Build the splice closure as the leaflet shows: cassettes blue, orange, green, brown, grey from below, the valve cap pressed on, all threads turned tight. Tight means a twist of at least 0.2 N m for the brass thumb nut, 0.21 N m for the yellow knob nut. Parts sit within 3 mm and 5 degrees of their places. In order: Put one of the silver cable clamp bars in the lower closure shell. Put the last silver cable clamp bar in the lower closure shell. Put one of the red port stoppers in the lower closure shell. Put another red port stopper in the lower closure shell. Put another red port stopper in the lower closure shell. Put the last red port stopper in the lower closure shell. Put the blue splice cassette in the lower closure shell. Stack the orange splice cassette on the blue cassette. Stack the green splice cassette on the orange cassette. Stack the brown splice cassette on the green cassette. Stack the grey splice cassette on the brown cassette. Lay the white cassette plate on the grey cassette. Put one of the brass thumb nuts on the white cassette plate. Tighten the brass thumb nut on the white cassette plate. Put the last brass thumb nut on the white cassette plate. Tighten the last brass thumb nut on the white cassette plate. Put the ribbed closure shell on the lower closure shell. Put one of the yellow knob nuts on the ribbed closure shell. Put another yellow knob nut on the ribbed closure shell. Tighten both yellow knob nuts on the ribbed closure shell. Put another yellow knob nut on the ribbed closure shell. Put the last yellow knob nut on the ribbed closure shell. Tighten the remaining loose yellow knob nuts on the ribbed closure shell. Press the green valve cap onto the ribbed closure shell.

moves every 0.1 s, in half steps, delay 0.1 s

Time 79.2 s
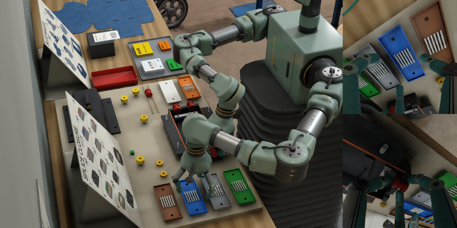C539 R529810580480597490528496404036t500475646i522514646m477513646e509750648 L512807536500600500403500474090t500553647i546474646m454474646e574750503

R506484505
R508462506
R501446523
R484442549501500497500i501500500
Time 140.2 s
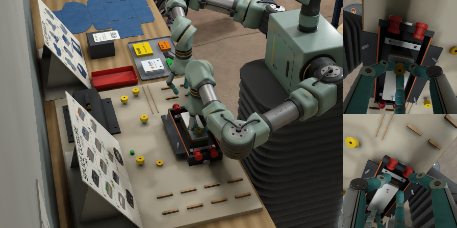C539 R505791642500600500597500526040t500472646i524514647m476514646e505728711 L517801597500600500464500407019t500518646i516492646m486492646e542757534

R503498501 L499498498500366500500e501502497
L499498496501372502500
L499502498501412502500
L501506502500464500500
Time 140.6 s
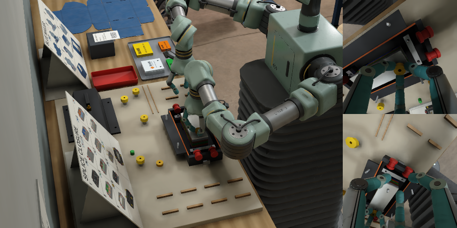C539 R505791642500600500597500526040t500472646i524514647m476514646e505728711 L516801596500600500542500409019t500518646i516492646m486492645e543759534

L501506502500534500500
L501502502500590500500
L503500501500624500500
L503500501500636500500
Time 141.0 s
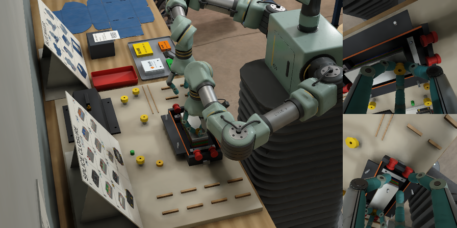C539 R505791642500600501597500526040t500472646i524514647m476514646e505728712 L516802597500600500530500405019t500518646i516492646m486493645e543758534

L503500501500638500500
L503500501500638500500
L503500501500638500500
L503500501500638500500
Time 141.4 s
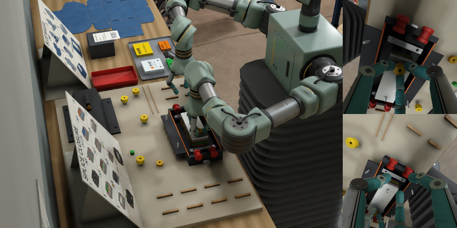C539 R505791642500600500597500526040t500472646i524514647m476514646e505728712 L517802597500600499441500420018t500518645i516491646m486493645e542748533

L504500501500636500500
L504500499500636500500e502472499
L504500499502636499500
L504500499502636499500
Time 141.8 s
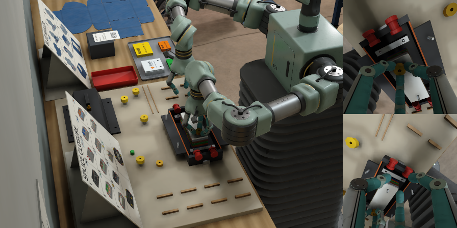C539 R505791642500600500597500526040t500472646i524514647m476514646e505728712 L517802597500600499400500491018t500517645i516491646m486492645e543742532

L504498499500636500500
L503500497500636500500
L501500497500636500500
L501500497500636500500
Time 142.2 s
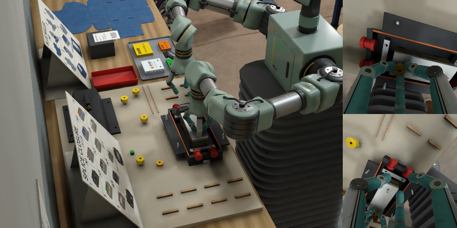C539 R505791642500600500597500526040t500472646i524514647m476514646e505728712 L517802597500600500420500560019t500517645i515491646m485492646e543737532

L501500497500636500500
L501500497500636500500
L501500497500636500500
L499500498500636500500
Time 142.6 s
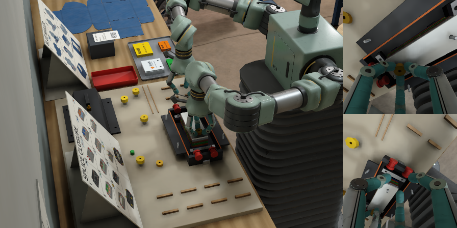C539 R505791642500600500597500526040t500472646i524514647m476514646e505728712 L517802596500600500503500600019t500517645i515491646m485493646e544730533

L499500498500636500500i488507494m512503495
L499500498500636500500
L499500498500636500500
L497500499500636500500
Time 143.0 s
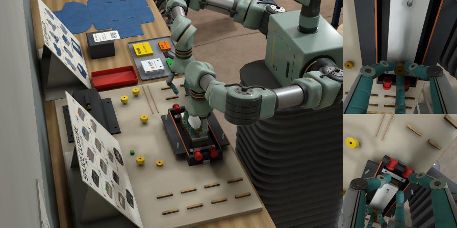C539 R505791642500600500597500526040t500472646i524514647m476514646e505728712 L517802596500600500576500565019t500518645i515491646m485493646e545725534

L497500499498636501500
L498500501500628500500
L498500501500590500500
L500500500500546500500
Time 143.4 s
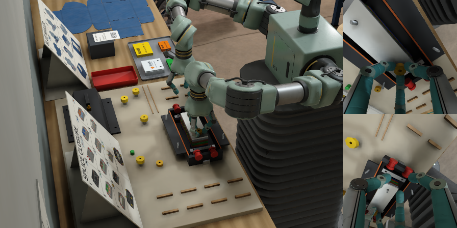C539 R505791642500600500597500526040t500472646i524514647m476514646e505728711 L517802596500600500599500489019t500518645i515491646m485493646e545722536

hold
L500500500
hold
R501496504 Lt500494498i491505496m509502497
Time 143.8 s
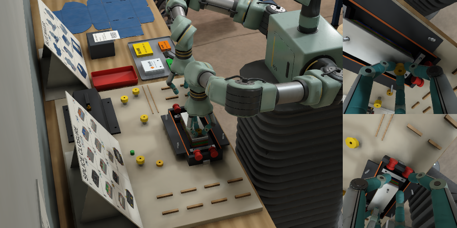C539 R505791642500600500597500526040t500472646i524514647m476514646e505728711 L517802596500600500597500477019t500518645i515491646m485493646e545722536

R493492525 Lt500498500i497502499m503501499
R484484555 L500500500500490500500t500501500i501500500m499500500
R470474593 L500500500500452500500t500502500i502499500m498499500
R462468614 L503502501500410500500t500503500i502498500m497498500
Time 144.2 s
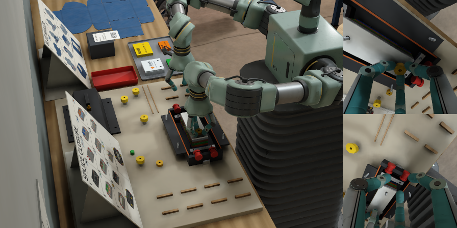C539 R502789650500600500597500526040t500472646i524514647m476514646e508727720 L516802596500600500599500485022t500520646i517491646m484493646e545722536

R465468609 L503500503501380502500i502498500m497498500
R473474588 L505500503501370502500t500501499
R486484550 L504498501501368502500i502499500m497498500
L504500499500368500500
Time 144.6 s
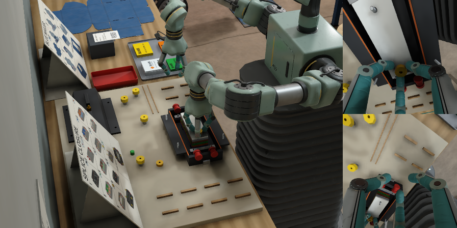C539 R497785666500600500597500526040t500472646i524514647m476514646e514726733 L516803597500600500587500549027t500522646i519489646m481490646e544725535

L501498497500368500500i501499500m499499500
L503498497500368500500t500501501i501499500m499499500
L502496499500368500500i501499500
L504496499500368500500t500502501m499499501
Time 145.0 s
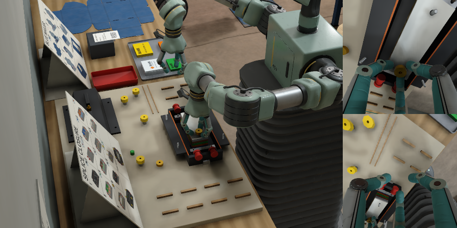C539 R497784667500600500597500526040t500472646i524514647m476514646e516725735 L516803597500600500524500597030t500523646i520488646m480489646e544729534

L502498499500368500500m499499501
L504498499501368502500
L502500499501368502500
L504498499500368500500
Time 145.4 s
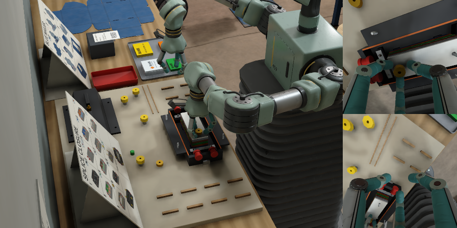C539 R497784667500600500597500526040t500472646i524514647m476514646e516725735 L517802597500600500437500578032t500524646i521488646m479488647e544734532

L502498499500368500500
L502498499500368500500e497538497
L502498499500368500500
L504498499500368500500
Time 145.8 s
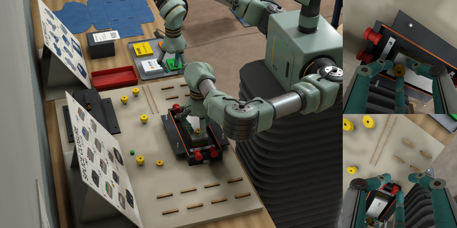C539 R497784667500600500597500526040t500472646i524514647m476514646e516725735 L516802597500600500400500507032t500524646i521488646m479488647e543740532

L504498499498368501500
L504498499498370501500
L503498501500370500500
L502498499501368502500t500496500i497502500m504502500
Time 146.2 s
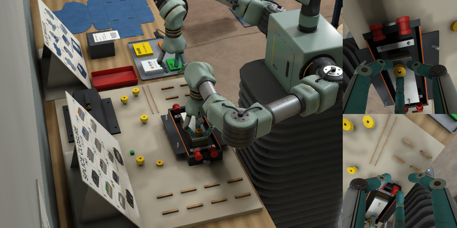C539 R497784667500600500597500526040t500472646i524514647m476514646e516725735 L517802597500600500426500432032t500524646i521488646m479488647e543746532

L502498499501368502500i496502500m505502500
L502498499500368500500t500495500m505502500
L502498499500368500500t500495500i496502500m505502500
L502498499500384500500t500499500i499501500m502501499
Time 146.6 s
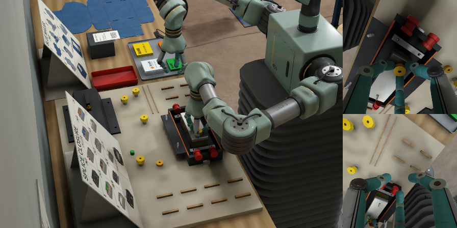C539 R497784667500600500597500526040t500472646i524514647m476514646e516725735 L517803597500600500489500401024t500520646i517490646m483490647e543751532

L504498499500462500500t500496498i494503497m506504497
L502498499500550500500t500493496i489505494m509506494e501492496
L502498499500612500500m509506495
L502496499500634500500t500495498i493505497m507503497
